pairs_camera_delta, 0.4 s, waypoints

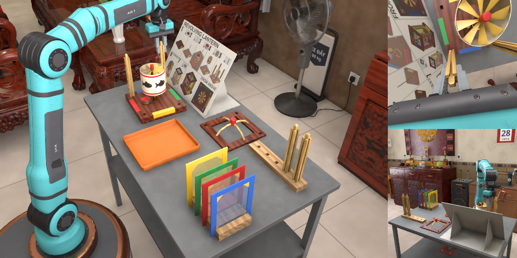R -142 -348 1537, 1 78 63, -89 29 -34, 20. Base. Camera 918, -1 -78 -63

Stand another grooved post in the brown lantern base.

position x=+2 y=+0 z=+0 rotation rx=-0.1 ry=-0.6 rz=-0.1 grip=-11 | base forward=+1 left=+0 turn_left=+0.0
